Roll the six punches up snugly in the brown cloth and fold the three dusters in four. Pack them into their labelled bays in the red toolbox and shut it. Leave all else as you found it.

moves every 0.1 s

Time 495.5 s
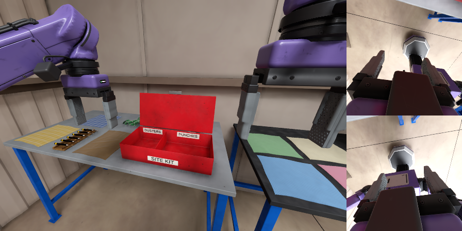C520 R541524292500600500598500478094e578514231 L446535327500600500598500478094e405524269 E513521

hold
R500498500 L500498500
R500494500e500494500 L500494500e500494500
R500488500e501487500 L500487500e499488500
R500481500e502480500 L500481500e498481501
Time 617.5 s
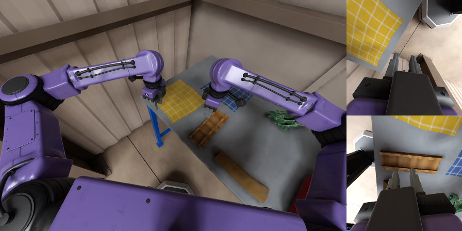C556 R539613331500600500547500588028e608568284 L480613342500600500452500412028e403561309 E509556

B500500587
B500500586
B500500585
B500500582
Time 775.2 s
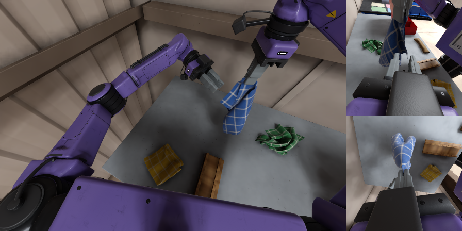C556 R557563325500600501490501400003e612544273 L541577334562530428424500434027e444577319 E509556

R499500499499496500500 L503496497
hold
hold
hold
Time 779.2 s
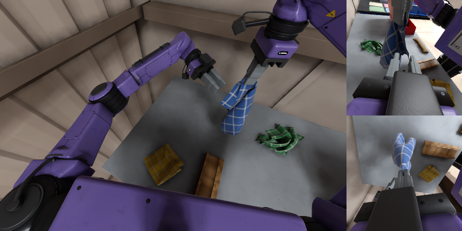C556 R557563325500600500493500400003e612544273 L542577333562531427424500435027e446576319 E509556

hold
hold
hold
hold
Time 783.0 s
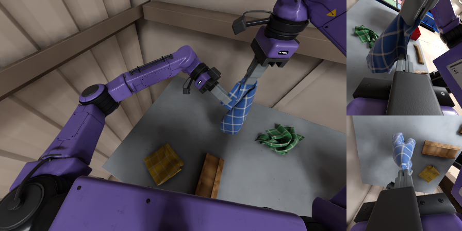C556 R557563325500600500493500400003e612544273 L549582321569532436443471424003e437578319 E509556

hold
hold
L500500500500500500504
hold
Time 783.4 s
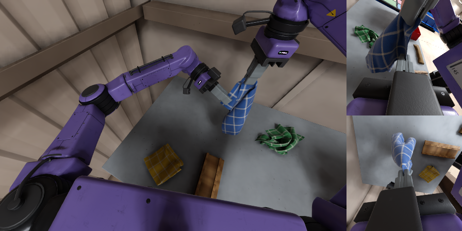C556 R557563325500600500493500400003e612544273 L549582321569532436443471424002e437578319 E509556

hold
hold
hold
hold
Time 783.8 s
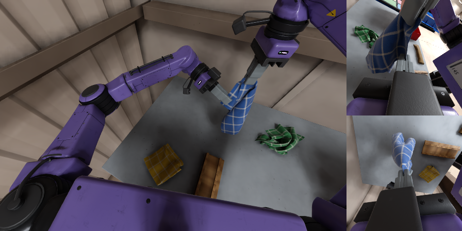C556 R557563325500600500493500400003e612544273 L549582321569532436443471424002e437578319 E509556

hold
hold
hold
R500499500501501500531 L499500500501500500500
R501497500 L498500500503501499500
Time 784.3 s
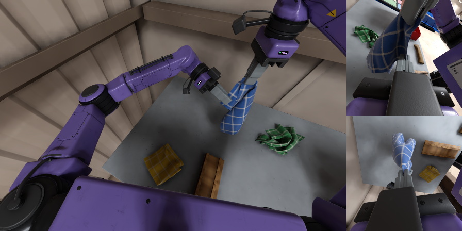C556 R557562325500600500492500400003e612544273 L549582321569532436443471423002e437578319 E509556

R503495502500503500500 L497499502506502497500e498503499
R505492503500505499500 L495499503509503495500
R507489505500507499500 L493499505513504493500
R509487506500510500500 L492498506515505492500
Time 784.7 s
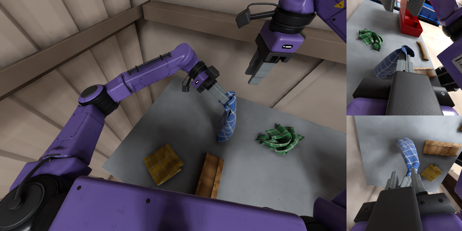C556 R559559326500600500486500401034e611542273 L547581323569536437438485423002e436578319 E509556

R509488508500514500500 L490497507516504493500
R509491510500518500500 L488495509515503496500
R508495512500520501500 L487494510511501500500
R506499513500521501500 L486493510508499503500
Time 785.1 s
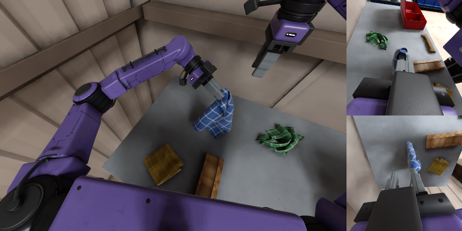C556 R562556330499600500464500407034e610538272 L542580326569543442435501424002e433576319 E509556

R505501513500521501500 L487493510506498505500
R504502512500522501500 L487491510507497506500
R504502511500522502500 L488490509506496507500
R504503510500522502500 L488490508506496508500e494483499
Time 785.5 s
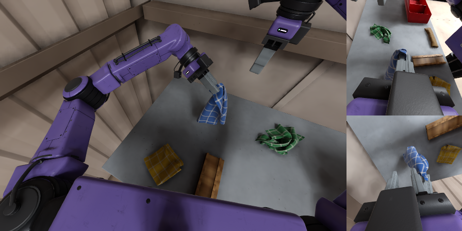C556 R564557335497600500439498421034e609537272 L538576330567553449438502421002e430570319 E509556

R503502510500521502500 L489490508506496509500e497483499
R502503510500521502500 L489490508506496509500
R502503510500522502500 L489490509506495509500
R501504508500522502500 L489490508506495509500
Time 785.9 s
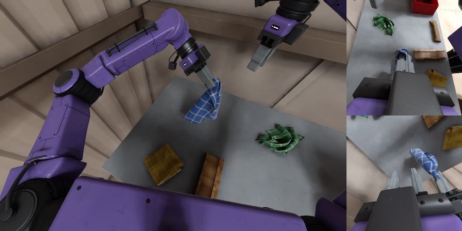C556 R564558339495600500420496441034e608536272 L534573333563564457443501418002e428563318 E509556

R501504507499522502500 L490489508506495509500
R500504506499521503500 L491489508505495509500
R500504506499521503500 L492490507505495509500
R499504505499521503500 L492490507504495508500
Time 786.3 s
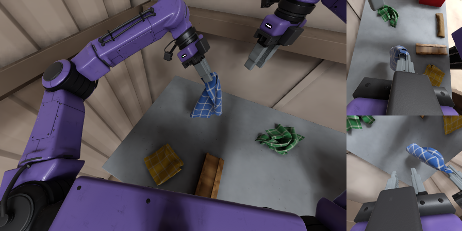C556 R564560341492600501407492465034e607535272 L530569335558574465448500415002e428556317 E509556

R498505505499521505500 L492490507504495508500
R496506504498521506500 L492490507504495508500
R496507504498521508500 L493490506504495508500
R495507504498520508500 L494491505504495508500
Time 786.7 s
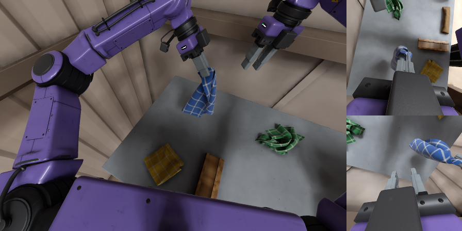C556 R563562342485599501402486488034e608535272 L528566338553580471453499412002e429549316 E509556

R495508504497519509500 L494491505503495507500
R493509504497519510500 L494491505503495507500
R493509504497519511500 L494491505503495507500
R492509505497518512500 L495491505504495507500e506489497
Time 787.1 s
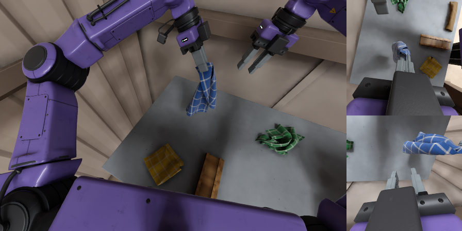C556 R561565344472596503405472516034e611537270 L525562340546586479460499409002e430544314 E509556

R493509505496518512500 L495491505504495507500
R493510505495517512500 L495491505503495507500
R492511504495517512500 L495491505503495507500
R491511504494517512500 L495491505503495506500
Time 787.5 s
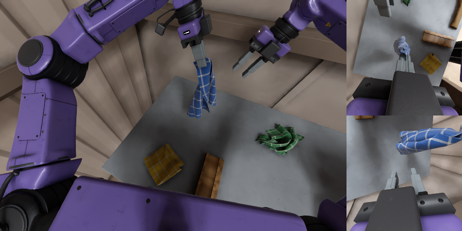C556 R558569346460592505415461536034e613540269 L524560342540590484465499406002e433540313 E509556

R491511504494517513500 L496491504503495507500
R492511504493516512500e508513498 L496492504503495507500
R492512504491516512500 L496491504503496507500
R492512503490515512500 L496491505503496507500
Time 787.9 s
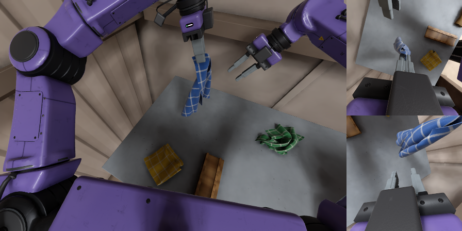C556 R555574348446584506434454559034e616545269 L522556344532594490471500404002e436535310 E509556

R491513502489515512500 L496491505503496507500
R491513501488514512500 L496492504503495507500
R491513501487513512500 L497492503502496507500
R491513501487512512500 L497492503502496507500
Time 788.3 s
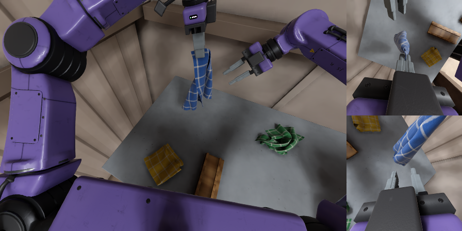C556 R551579348435576504453456576034e618548269 L521553345524597495476501403002e440531308 E509556

R491513501488511513500 L497492504502496506500
R491513500488511513500 L497493504502496506500
R491512499488511514500 L497493503501497506500
R491512498487510514500 L497493502501497506500
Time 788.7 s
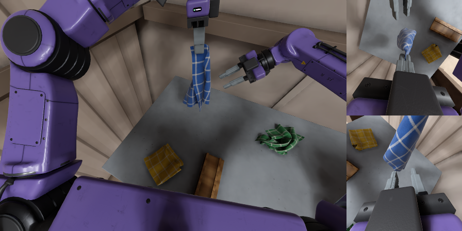C556 R548584348423564503472462588034e619552268 L520550346516599497480501402002e445528306 E509556

R491512498487510515500 L498493502501497505500
R491512499488509515500 L498494502501497505500
R491511499488509515500 L498494503501497505500
R491512498488509514500 L498494502501497505500
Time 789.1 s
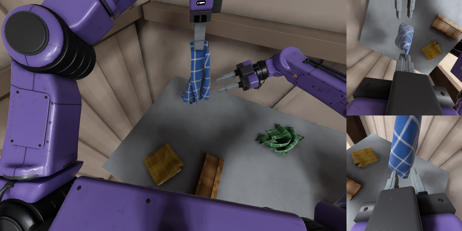C556 R545588348413549503489474596034e621557267 L519548347510600499484501401002e449526303 E509556

R491512498488509515500 L498495502501497505500
R491512498488508515500 L499495501501497505500
R491511498488508515500 L499495502501497505500
R492510498489507514500 L499496502501498504500
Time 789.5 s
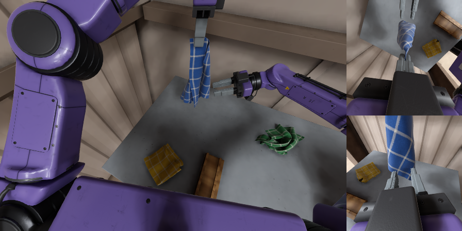C556 R541592347406533507503488599034e623563266 L518546348504600500488501401002e454525301 E509556

R493509498490506513500 L499497502500498503500
R495508498492505510500 L499497501500499503500
R496506499494504507500 L499498500500499502500
R497503499497503505500 L500498500
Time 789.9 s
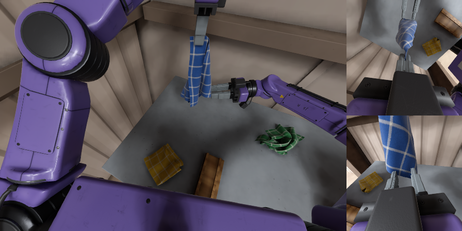C556 R539595346403522510510499600034e624567265 L518545348500600500489500401002e458525300 E509556

L499499500500499501500
R499500500
L500500500
hold
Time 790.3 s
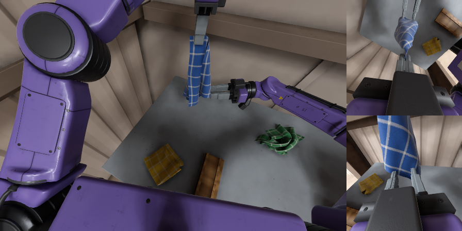C556 R539595346403521511511500599034e624568264 L518545349500600500490500401002e459525300 E509556

hold
hold
hold
hold
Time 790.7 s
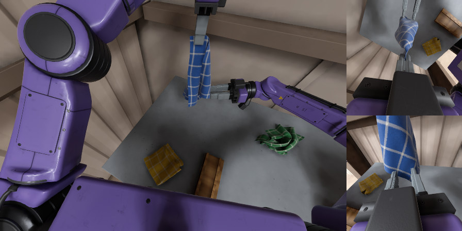C556 R539595346403521511511499599034e624568264 L518545349500600500490500401002e459525300 E509556

hold
hold
hold
hold
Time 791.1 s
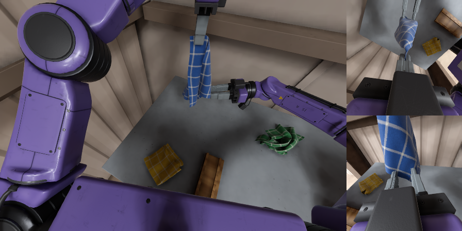C556 R539595346403521511511499599034e624568264 L518545349500600500490500401002e459525300 E509556

hold
hold
hold
hold
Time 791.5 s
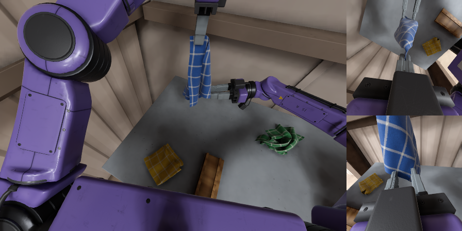C556 R539595346403521511511499599034e624568264 L518545349500600500490500401002e459525300 E509556

hold
hold
hold
hold
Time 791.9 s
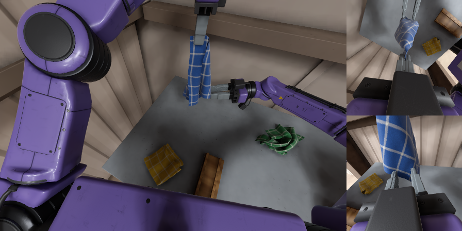C556 R539595346403521511511499599034e624568264 L518545349500600500490500401002e459525300 E509556

hold
hold
hold
hold
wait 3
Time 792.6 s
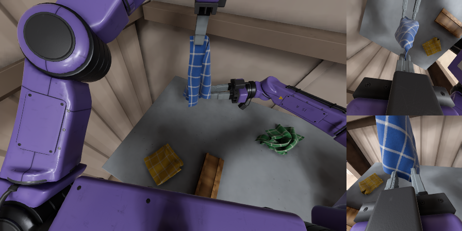C556 R539595346403521511511499599034e624568264 L518545349500600500490500401002e459525300 E509556

L499500500500500501500
L499500500500501502500
L498500500501502504500
L498500500502502507500
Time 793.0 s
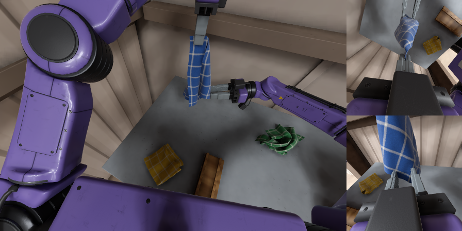C556 R539595346403521511511499599034e624568264 L518545349497600500489500401002e460525299 E509556

L496500501503503510500
L496501501503503512500e521500489
L495501501504504514500e522500487
L495501501504504514500e523501487
